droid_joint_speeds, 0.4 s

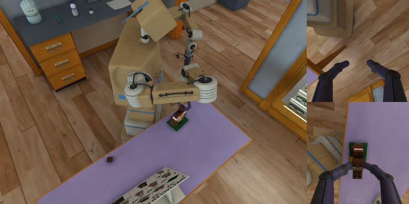R joints 105 1 -109 119 -67 3 -117, 267 -79 880, 0 -1 -100, 80 -60 0, 25, tips 0 -21 145, 0 20 146. L joints 85 59 -108 124 -72 -15 71, 280 344 807, 0 0 -100, -13 99 0, 43, tips 0 31 146, 0 -29 147. Torso joints 490. Base. Camera 162 -796 1861, -7 59 -80, 99 14 2

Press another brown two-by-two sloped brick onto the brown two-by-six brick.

[0.00, -0.02, 0.00, -0.01, 0.00, 0.00, -0.02, 0.92, 0.000, 0.000, 0.000, 0.000, 0.000, 0.000, 0.00, 0.00, 0.00, 0.00, 0.00, 0.00, -0.01, 0.65, 0.000, 0.000, 0.000, 0.000, 0.000, 0.000, 0.000, 0.000, 0.000, 0.000]
